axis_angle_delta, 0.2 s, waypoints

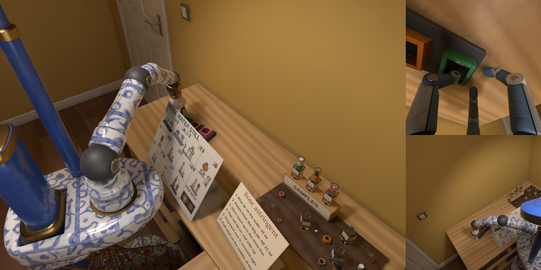R 411 532 36, 8 10 -99, -49 87 5, 39, tips 0 -24 145, 25 15 146, -26 15 146. Base. Camera 217 -645 978, 19 71 -68, 96 -29 -4

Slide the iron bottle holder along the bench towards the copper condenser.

position: -0.5 0.7 0.2; rotation: 0.90 0.28 0.33 0.6; gripper: 2.4; thumb: 0.0 2.0 -1.0; index: 0.0 0.0 0.0; middle: 0.0 0.0 0.0
base: 0.0 0.0 0.0
